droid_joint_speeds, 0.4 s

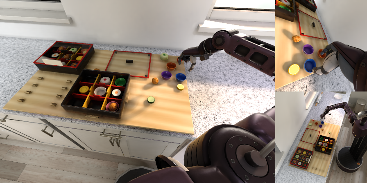R joints 92 101 -94 100 95 -52 -9, 394 -486 1026, 0 0 -100, 100 10 0, 34, tips 13 8 104, 13 71 105, 6 37 62, -8 34 56, -18 33 49. Torso joints 706. Base. Camera 114 -43 1420, 53 -32 -79, -52 -85 0

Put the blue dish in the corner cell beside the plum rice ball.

[-0.08, -0.03, -0.13, -0.06, 0.03, 0.20, -0.06, 0.44, 0.000, -0.021, 0.000, 0.000, 0.021, 0.000, 0.000, 0.000, 0.000, 0.000, 0.000, 0.000, 0.000, 0.000, 0.000, 0.000, 0.000, 0.000, 0.000]
